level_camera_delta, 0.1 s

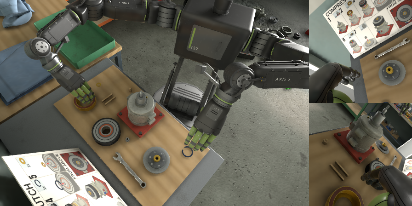R -261 705 458, 1 100 -1, 88 -1 -47, 96, tips 15 -12 123, 21 106 124, 4 106 125, -13 107 122, -28 104 102. L 183 605 256, -1 100 0, 57 0 82, 96, tips 15 12 123, 21 -106 124, 4 -106 125, -13 -107 122, -28 -104 102. Camera 799, 6 86 50, 100 -7 0

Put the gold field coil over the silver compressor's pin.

R500500499500500500500 L506524483500503500500
